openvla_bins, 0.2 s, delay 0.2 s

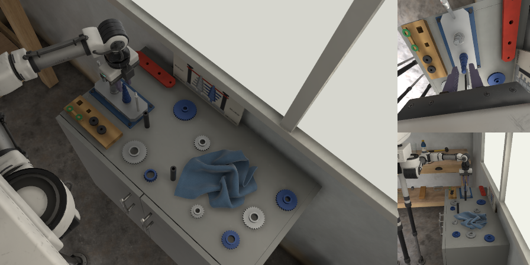R -233 -150 1113, -7 43 90, 66 -65 36, 25. Base. Camera 1081, 7 -44 -90

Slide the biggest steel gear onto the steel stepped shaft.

131 132 114 128 128 128 59 128 128 128
